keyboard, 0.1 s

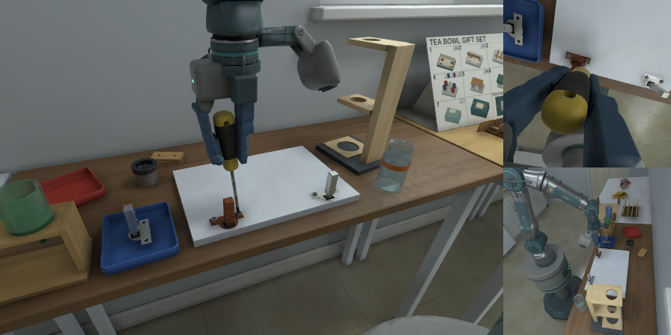R -21 223 395, 1 100 0, 93 -1 36, 26. Base. Camera 378, 0 53 85, 100 -1 0

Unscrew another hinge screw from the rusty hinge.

> a1 r1 e10 x8
